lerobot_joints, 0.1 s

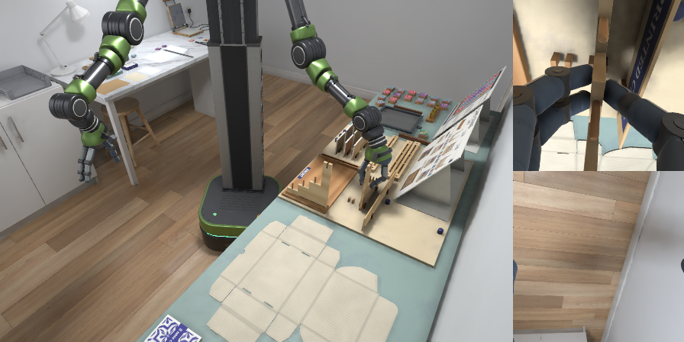R joints 10 53 23 2 -105 3, 691 -325 248, 19 -3 -98, 96 -22 19, 126, tips 0 -75 146, 12 74 147, -12 74 147. L joints 41 22 50 -4 -30 -153, 532 577 105, 21 -12 -97, 50 87 0, 3, tips 0 9 145, 12 -11 146, -12 -11 147. Torso joints 808. Base. Camera 1522 290 914, -78 -10 -61, -11 99 -3
{"right_j1.pos": 10.1, "right_j2.pos": 52.7, "right_j3.pos": 23.0, "right_j4.pos": 1.9, "right_j5.pos": -104.6, "right_j6.pos": 2.7, "right_grip.pos": 100, "right_thumb_x.pos": 0.0, "right_thumb_y.pos": -74.9, "right_thumb_z.pos": 145.6, "right_index_x.pos": 11.5, "right_index_y.pos": 73.6, "right_index_z.pos": 146.7, "right_middle_x.pos": -11.5, "right_middle_y.pos": 73.6, "right_middle_z.pos": 146.7, "left_j1.pos": 41.1, "left_j2.pos": 21.9, "left_j3.pos": 49.9, "left_j4.pos": -4.1, "left_j5.pos": -29.8, "left_j6.pos": -153.2, "left_grip.pos": 3, "left_thumb_x.pos": 0.0, "left_thumb_y.pos": 9.5, "left_thumb_z.pos": 144.9, "left_index_x.pos": 11.5, "left_index_y.pos": -10.9, "left_index_z.pos": 146.3, "left_middle_x.pos": -11.5, "left_middle_y.pos": -10.8, "left_middle_z.pos": 146.7, "t1.pos": 808.5, "forward.pos": 0.0, "left.pos": 0.0, "turn_left.pos": 0.0}

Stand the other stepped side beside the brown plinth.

{"right_j1.pos": 10.1, "right_j2.pos": 52.6, "right_j3.pos": 23.1, "right_j4.pos": 1.9, "right_j5.pos": -104.7, "right_j6.pos": 2.7, "right_grip.pos": 100, "right_thumb_x.pos": 0.0, "right_thumb_y.pos": -74.8, "right_thumb_z.pos": 145.6, "right_index_x.pos": 11.5, "right_index_y.pos": 73.6, "right_index_z.pos": 146.8, "right_middle_x.pos": -11.5, "right_middle_y.pos": 73.6, "right_middle_z.pos": 146.8, "left_j1.pos": 41.1, "left_j2.pos": 20.9, "left_j3.pos": 53.0, "left_j4.pos": -3.8, "left_j5.pos": -32.1, "left_j6.pos": -153.2, "left_grip.pos": 0, "left_thumb_x.pos": 0.0, "left_thumb_y.pos": -17.3, "left_thumb_z.pos": 128.0, "left_index_x.pos": 11.5, "left_index_y.pos": 9.8, "left_index_z.pos": 135.5, "left_middle_x.pos": -11.5, "left_middle_y.pos": 12.6, "left_middle_z.pos": 134.9, "t1.pos": 808.5, "forward.pos": 0.0, "left.pos": 0.0, "turn_left.pos": 0.0}
